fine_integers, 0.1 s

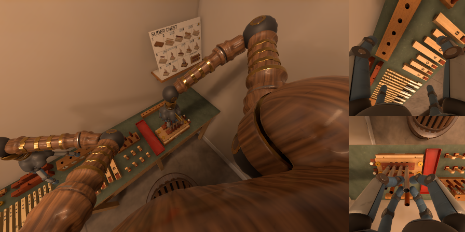R 497 -183 1022, 7 1 -100, 54 84 5, 26, tips 0 -23 179, 23 0 178, 0 23 179, -22 0 179. L 536 541 980, 0 0 -100, 0 -100 0, 195, tips 0 110 179, 110 0 179, 0 -110 179, -110 0 179. Base. Head -25 56. Camera 102 -31 1717, 50 -24 -83, -42 -91 0
49722,-18312,102167,8601,29493,463,2602,0,-2258,17868,2260,49,17834,8,2305,17880,-2223,37,17857,53636,54127,98002,-31414,2,39,19540,0,10973,17884,10977,2,17882,0,-10982,17880,-10982,1,17879,0,0,0,-4378,9800

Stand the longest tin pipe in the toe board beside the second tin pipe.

49727,-18313,102162,8600,29493,462,2641,0,-2219,17870,2295,49,17814,8,2290,17882,-2238,37,17855,53641,54115,98005,-31413,3,36,19540,0,10973,17884,10977,2,17882,0,-10981,17880,-10982,1,17879,3,-2,-2,-4355,9800
